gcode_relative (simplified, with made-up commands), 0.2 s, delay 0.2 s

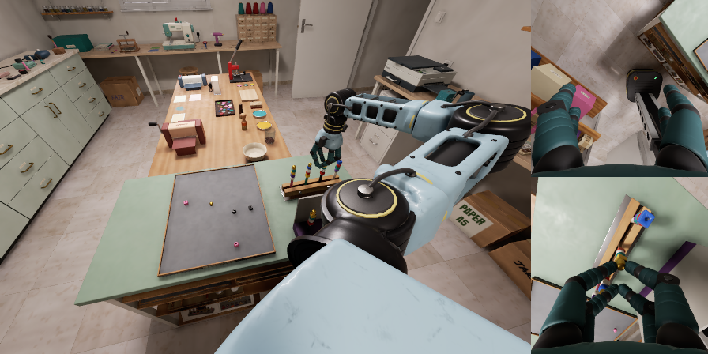R 233 -612 157, 0 4 -100, -98 21 0, 8, tips 19 -10 131, 19 14 131, -19 4 131, -19 -8 131. L 402 318 359, 0 0 -100, 0 -100 0, 112, tips 19 66 131, 19 -66 131, -19 -66 131, -19 66 131. Base. Head -54 46. Camera 98 -67 619, 40 -57 -72, -81 -58 0

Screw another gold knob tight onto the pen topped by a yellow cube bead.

T1 G91 G1 X3.5 Y-7.6 Z0.2 A-0.2 B-0.1 C-23.3 S0.0
